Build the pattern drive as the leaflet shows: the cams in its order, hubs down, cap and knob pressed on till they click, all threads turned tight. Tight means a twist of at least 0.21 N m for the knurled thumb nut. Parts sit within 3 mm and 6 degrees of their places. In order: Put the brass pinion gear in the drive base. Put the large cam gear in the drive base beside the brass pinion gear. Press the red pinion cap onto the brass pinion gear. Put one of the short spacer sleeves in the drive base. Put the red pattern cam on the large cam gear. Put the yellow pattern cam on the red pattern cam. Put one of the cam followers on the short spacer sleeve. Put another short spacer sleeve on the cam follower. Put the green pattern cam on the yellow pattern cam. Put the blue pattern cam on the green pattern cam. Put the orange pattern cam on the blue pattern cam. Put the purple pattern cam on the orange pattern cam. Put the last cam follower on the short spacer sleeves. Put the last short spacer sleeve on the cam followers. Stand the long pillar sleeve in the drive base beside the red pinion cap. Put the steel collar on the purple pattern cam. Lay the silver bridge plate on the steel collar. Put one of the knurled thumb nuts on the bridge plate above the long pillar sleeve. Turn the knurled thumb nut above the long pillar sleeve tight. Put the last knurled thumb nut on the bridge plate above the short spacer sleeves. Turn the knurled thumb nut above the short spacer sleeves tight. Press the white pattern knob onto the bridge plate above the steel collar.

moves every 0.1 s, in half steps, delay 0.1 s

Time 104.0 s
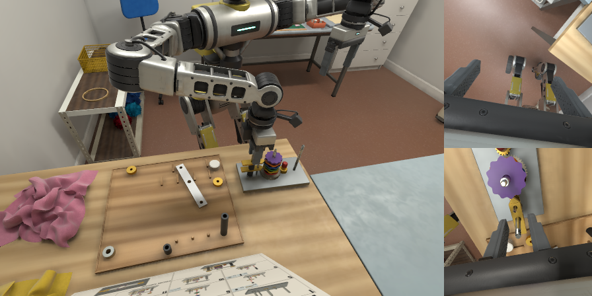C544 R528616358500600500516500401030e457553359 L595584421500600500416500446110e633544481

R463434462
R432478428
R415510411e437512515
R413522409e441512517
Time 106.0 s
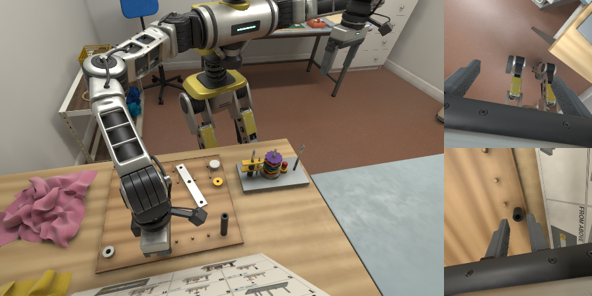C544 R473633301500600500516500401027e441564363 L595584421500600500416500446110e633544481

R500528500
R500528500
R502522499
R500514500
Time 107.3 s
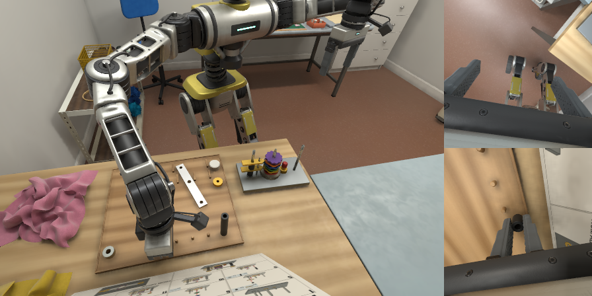C544 R474637301500600499516499401017e441566363 L595584421500600500416500446110e633544481

R551430554e475464510 Le499500498
R567432570e481462511
R574438580e491476504
R579446586e497484502
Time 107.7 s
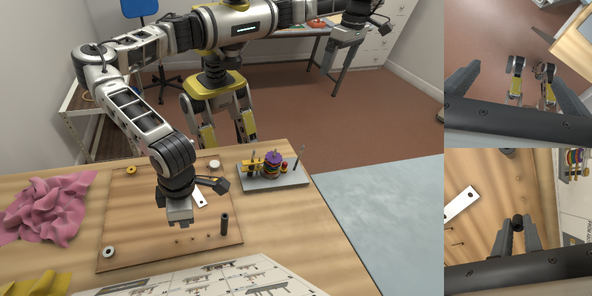C544 R488622316500600499516499401017e436558366 L595584421500600500416500446110e633544481

R582452587502500499500e510476497
R584458590e520480493
R585458589e529482489
R587462591e543482484
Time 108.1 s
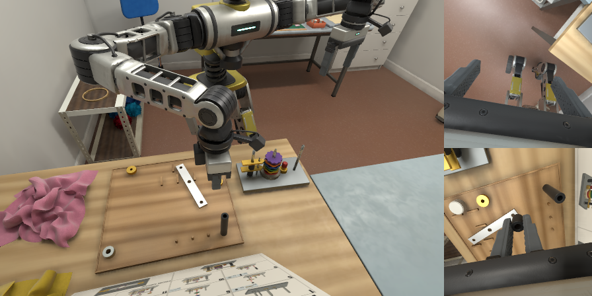C544 R506612335500600499516499401017e440554364 L595583421500600500416500445110e633544481

R587468591e554478483
R583476588e560478484
R575484581e560480487
R552502556
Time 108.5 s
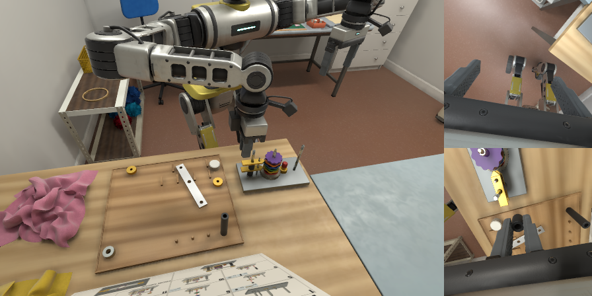C544 R522606352500600499516499401017e449550362 L595584421500600500416500446110e633544481

R528518529
R511518512
hold
hold
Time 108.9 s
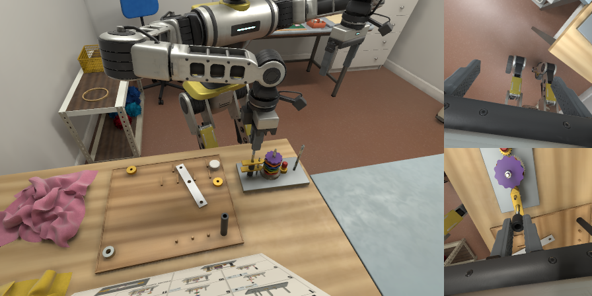C544 R527609358500600500516500401017e455550360 L595584421500600500416500446110e633544481

hold
R499504498
R502506499
R502510499
R500514500
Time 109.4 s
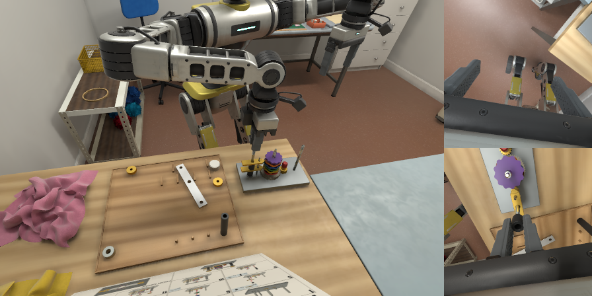C544 R527609358500600500516500401017e455550360 L595584421500600500416500446110e633544481

hold
hold
R500500500
hold
R500504500
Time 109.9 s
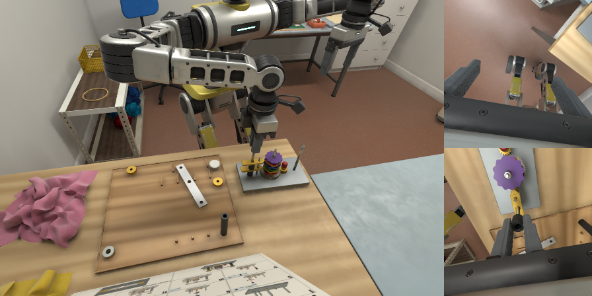C544 R527611358500600500516500401017e455551360 L595584421500600500416500446110e633544481

R500522500
R500544500
R500550500
R500542500
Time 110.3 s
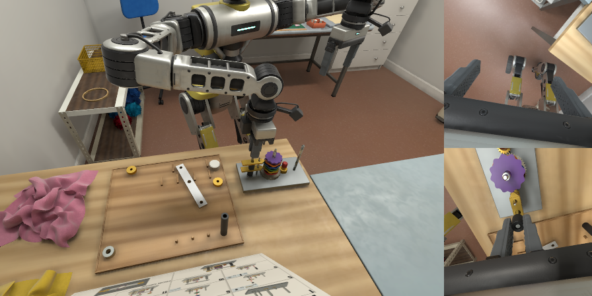C544 R527618358500600500516500401017e456553360 L595584421500600500416500446110e633544481

R500524500
hold
hold
hold
R500500500500500500513
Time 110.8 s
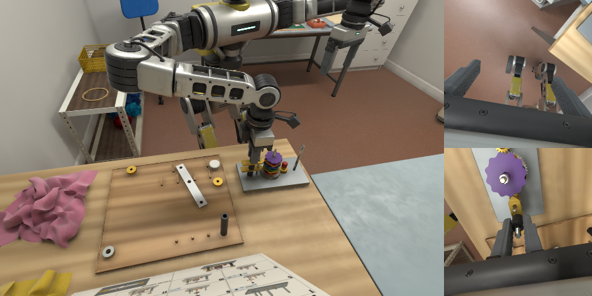C544 R528622358500600500516500401017e456555359 L595584421500600500416500446110e633544481

hold
hold
hold
R500490500
R500470500
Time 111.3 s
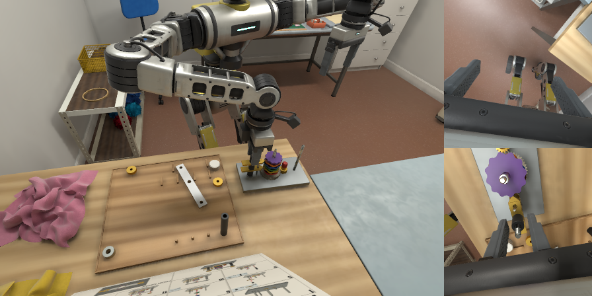C544 R528622358500600500516500401030e456555359 L595584421500600500416500446110e633544481

R498444494
R494418485
R483412463
R470424433
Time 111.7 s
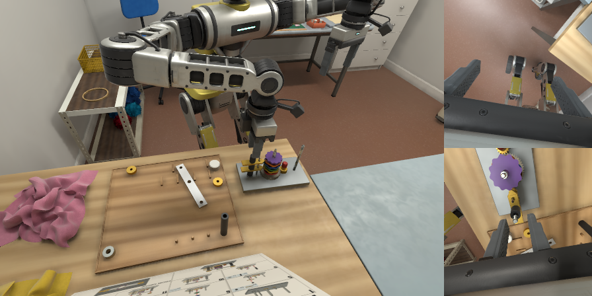C544 R527610356500600499516499401030e455551360 L595584421500600500416500446110e633544481

R458452410e479484508
R453484396
R451512393
R452534394
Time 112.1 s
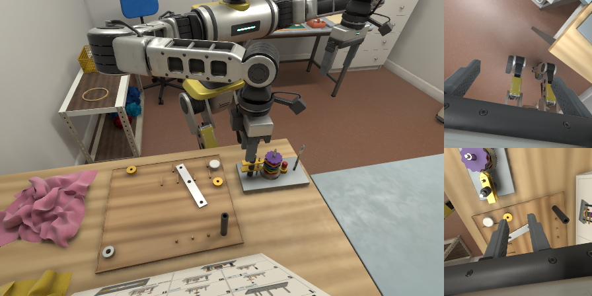C544 R517600335500600500516500401030e450549362 L595584421500600500416500446110e633544481

R456550401
R462562412
R472562437
R486554466
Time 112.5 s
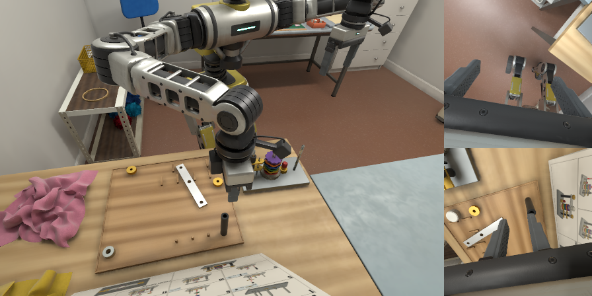C544 R509609317500600500516500401030e451554360 L595584421500600500416500446110e633544481

R495538486
hold
R500504500
hold
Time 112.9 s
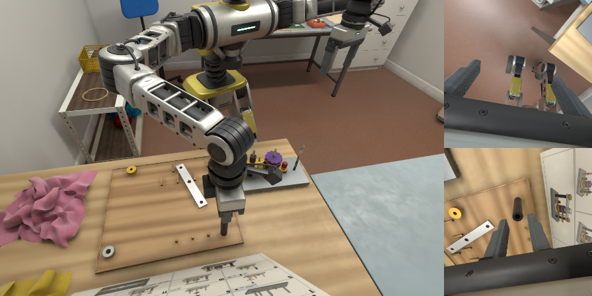C544 R507617312500600500516500401030e452557360 L595584421500600500416500446110e633544481

hold
R500512500
R500524500
R500540500
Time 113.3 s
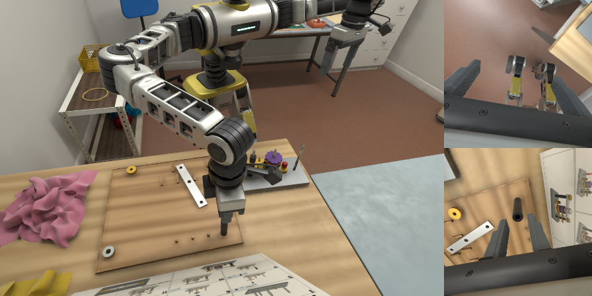C544 R507619313500600500516500401030e452558360 L595584421500600500416500446110e633544481

R500548500
R500552500
R500546500
R500534500e505508497
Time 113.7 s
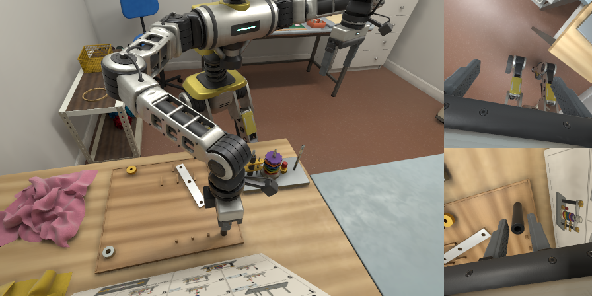C544 R507629312500600500516500401030e453562359 L595584421500600500416500446110e633544481

R500522500e505502497
R503510500
R501502502500500500470
R500500500
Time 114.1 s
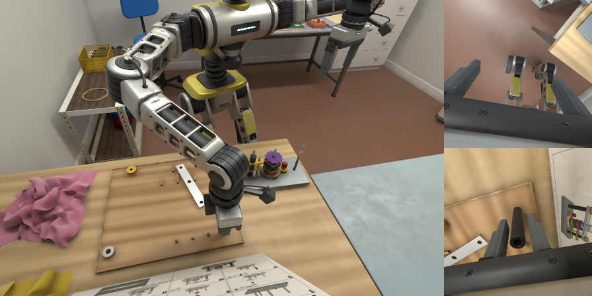C544 R507633312500600500516500401030e454563359 L595584421500600500416500446110e633544481

hold
R500500500
R500496500
R500482500
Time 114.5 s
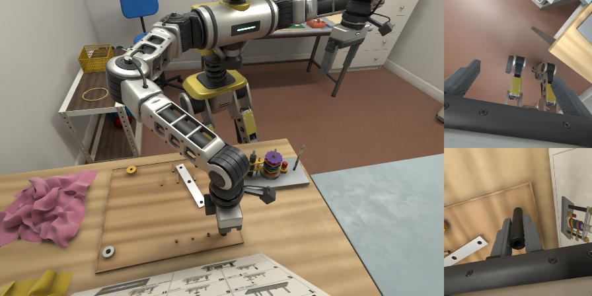C544 R507633312500600500516500401017e454563359 L595584421500600500416500446110e633544481

R501466502
R507448507
R520436518
R550434546
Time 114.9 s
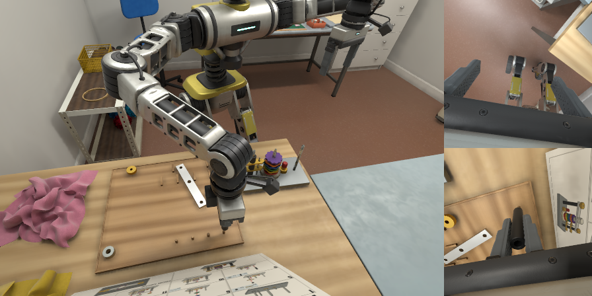C544 R509622314500600500516500401017e453558360 L595584421500600500416500446110e633544481

R578440572
R592446584
R595452585e554468496
R596456586
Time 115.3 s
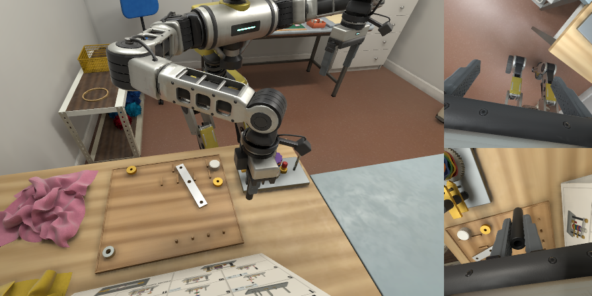C544 R525611329500600499516499401017e458554359 L595584421500600500416500446110e633544481

R597458588
R597460591
R595464589
R596468586
